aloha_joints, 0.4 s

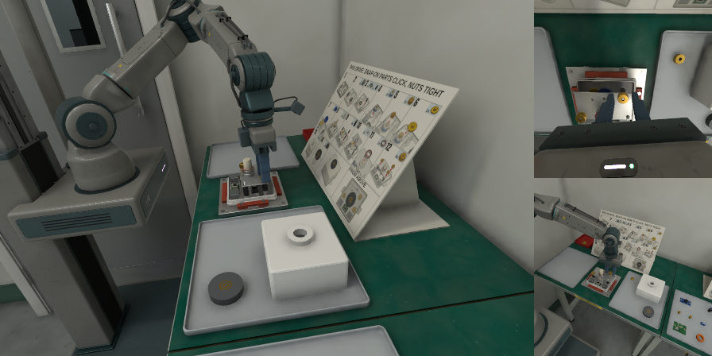R joints -36 56 -80 116 61 68 102, 478 -149 71, 0 0 -100, 11 -99 0, 31. Torso joints 450. Base. Camera 447 -750 376, 6 88 -47, 99 -11 -9
[-0.622, 0.977, -1.395, 2.017, 1.071, 1.186, 1.784, 0.28, 0.450, 0.000, 0.000, 0.000]

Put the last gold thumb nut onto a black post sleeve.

[-0.631, 0.957, -1.416, 2.007, 1.043, 1.202, 1.786, 0.28, 0.450, 0.000, 0.000, 0.000]
